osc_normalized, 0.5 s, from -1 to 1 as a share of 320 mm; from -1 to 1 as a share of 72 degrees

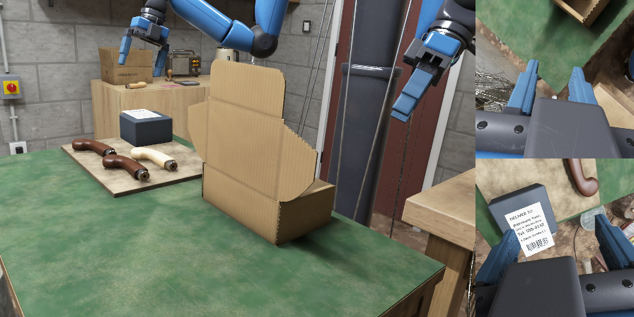R 410 -454 1053, 34 0 -94, 90 -30 32, 94. L 415 254 1058, 46 -23 -86, -88 -25 -41, 40. Base. Camera 1095 429 1179, -75 -57 -33, -62 78 6

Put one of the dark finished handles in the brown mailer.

[0.049, -0.011, -0.037, -0.006, 0.020, 0.015, -0.74, 0.000, 0.001, 0.009, 0.000, 0.000, 0.000, 0.15, 0.000, 0.000, 0.000]
